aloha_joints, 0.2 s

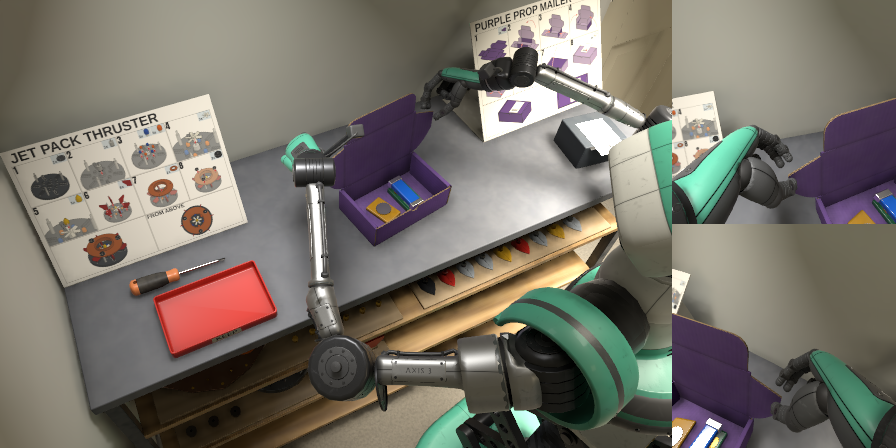R joints 73 46 -53 97 61 -58 52, 633 -123 175, 14 47 -87, 99 -1 15, 22, tips 15 28 124, 23 66 126, 6 65 125, -10 40 66, -21 39 60. L joints 71 50 -49 92 69 -57 41, 645 183 178, 13 -48 -87, -99 0 -15, 22, tips 15 -28 124, 24 -65 126, 6 -65 125, -10 -40 66, -22 -39 60. Torso joints 239. Base. Camera -30 660 1035, 49 -37 -79, -60 -80 1
[1.238, 0.878, -0.855, 1.601, 1.209, -0.996, 0.713, 0.23, 0.015, -0.028, 0.124, 0.024, -0.065, 0.126, 0.006, -0.065, 0.125, -0.010, -0.040, 0.066, -0.022, -0.039, 0.060, 1.269, 0.811, -0.932, 1.691, 1.063, -1.013, 0.907, 0.23, 0.015, 0.028, 0.124, 0.023, 0.066, 0.126, 0.006, 0.065, 0.125, -0.010, 0.040, 0.066, -0.021, 0.039, 0.060, 0.239, 0.000, 0.000, 0.000]

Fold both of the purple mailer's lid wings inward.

[1.220, 0.868, -0.867, 1.610, 1.178, -0.978, 0.734, 0.15, 0.015, -0.033, 0.124, 0.024, -0.060, 0.126, 0.006, -0.061, 0.125, -0.010, -0.040, 0.067, -0.021, -0.039, 0.060, 1.249, 0.799, -0.942, 1.694, 1.034, -0.995, 0.924, 0.16, 0.015, 0.032, 0.124, 0.023, 0.061, 0.126, 0.006, 0.062, 0.126, -0.010, 0.040, 0.066, -0.021, 0.039, 0.060, 0.239, 0.000, 0.000, 0.000]
